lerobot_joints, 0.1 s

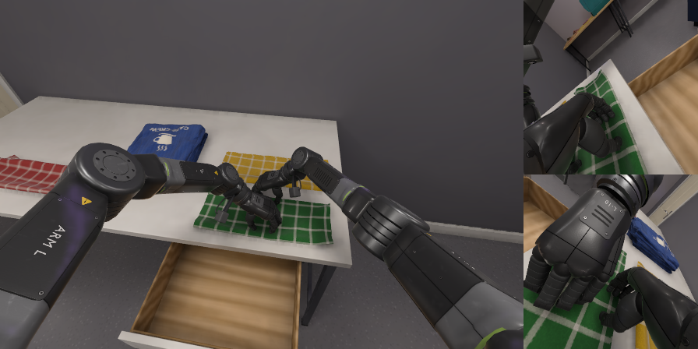R joints 59 6 -58 30 88 -58 -69, 593 -49 837, 1 3 -100, 27 96 3, 38, tips 15 20 124, 21 74 125, 4 73 125, -13 74 122, -27 76 110. L joints 83 3 -136 53 -10 40 83, 488 -28 836, 0 -3 -100, 17 99 -3, 37, tips 14 -21 124, 21 -73 125, 4 -73 125, -12 -74 122, -28 -75 109. Torso joints 389. Base. Head -3 45. Camera 74 -5 1484, 71 -4 -71, -5 -100 0
{"right_j1.pos": 59.3, "right_j2.pos": 6.5, "right_j3.pos": -58.2, "right_j4.pos": 30.4, "right_j5.pos": 88.4, "right_j6.pos": -57.5, "right_j7.pos": -69.5, "right_grip.pos": 40, "right_thumb_x.pos": 14.7, "right_thumb_y.pos": 20.1, "right_thumb_z.pos": 124.3, "right_index_x.pos": 21.2, "right_index_y.pos": 73.7, "right_index_z.pos": 125.2, "right_middle_x.pos": 3.6, "right_middle_y.pos": 73.4, "right_middle_z.pos": 125.2, "right_ring_x.pos": -12.8, "right_ring_y.pos": 74.1, "right_ring_z.pos": 121.8, "right_little_x.pos": -27.4, "right_little_y.pos": 76.0, "right_little_z.pos": 109.5, "left_j1.pos": 83.2, "left_j2.pos": 3.1, "left_j3.pos": -135.9, "left_j4.pos": 53.1, "left_j5.pos": -9.8, "left_j6.pos": 39.7, "left_j7.pos": 83.3, "left_grip.pos": 39, "left_thumb_x.pos": 14.4, "left_thumb_y.pos": -20.8, "left_thumb_z.pos": 124.2, "left_index_x.pos": 21.0, "left_index_y.pos": -73.1, "left_index_z.pos": 125.3, "left_middle_x.pos": 3.7, "left_middle_y.pos": -73.3, "left_middle_z.pos": 125.2, "left_ring_x.pos": -12.4, "left_ring_y.pos": -73.7, "left_ring_z.pos": 121.6, "left_little_x.pos": -27.6, "left_little_y.pos": -75.5, "left_little_z.pos": 109.3, "t1.pos": 389.4, "forward.pos": 0.0, "left.pos": 0.0, "turn_left.pos": 0.0, "pan.pos": -2.9, "tilt.pos": 44.7}

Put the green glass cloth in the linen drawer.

{"right_j1.pos": 59.2, "right_j2.pos": 6.2, "right_j3.pos": -58.1, "right_j4.pos": 29.9, "right_j5.pos": 88.5, "right_j6.pos": -57.4, "right_j7.pos": -70.0, "right_grip.pos": 39, "right_thumb_x.pos": 14.8, "right_thumb_y.pos": 20.5, "right_thumb_z.pos": 124.3, "right_index_x.pos": 21.2, "right_index_y.pos": 72.6, "right_index_z.pos": 125.2, "right_middle_x.pos": 3.6, "right_middle_y.pos": 72.4, "right_middle_z.pos": 125.3, "right_ring_x.pos": -12.8, "right_ring_y.pos": 73.0, "right_ring_z.pos": 121.8, "right_little_x.pos": -27.3, "right_little_y.pos": 75.9, "right_little_z.pos": 109.5, "left_j1.pos": 82.8, "left_j2.pos": 3.1, "left_j3.pos": -135.7, "left_j4.pos": 52.6, "left_j5.pos": -9.9, "left_j6.pos": 39.9, "left_j7.pos": 83.1, "left_grip.pos": 39, "left_thumb_x.pos": 15.0, "left_thumb_y.pos": -20.3, "left_thumb_z.pos": 124.3, "left_index_x.pos": 21.0, "left_index_y.pos": -72.5, "left_index_z.pos": 125.3, "left_middle_x.pos": 3.7, "left_middle_y.pos": -72.6, "left_middle_z.pos": 125.2, "left_ring_x.pos": -12.3, "left_ring_y.pos": -73.1, "left_ring_z.pos": 121.5, "left_little_x.pos": -27.6, "left_little_y.pos": -74.7, "left_little_z.pos": 109.3, "t1.pos": 389.4, "forward.pos": 0.1, "left.pos": 0.0, "turn_left.pos": 0.0, "pan.pos": -2.9, "tilt.pos": 44.8}
